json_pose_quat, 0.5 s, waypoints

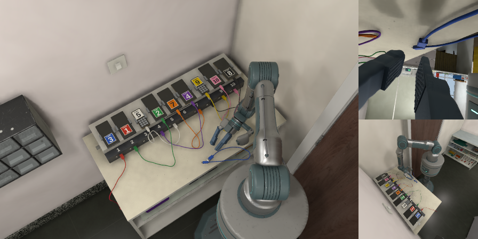R 371 -63 855, -18 85 -49, -98 -14 12, 21. Base. Camera -120 429 2403, 42 -24 -88, -55 -84 -3
{"arm": {"position": [0.371, -0.063, 0.855], "rotation": [0.289, -0.631, 0.590, 0.414], "gripper": 0.021}, "base": [0.000, 0.000, 0.000]}

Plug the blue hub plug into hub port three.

{"arm": {"position": [0.354, -0.028, 0.827], "rotation": [0.292, -0.630, 0.587, 0.415]}}
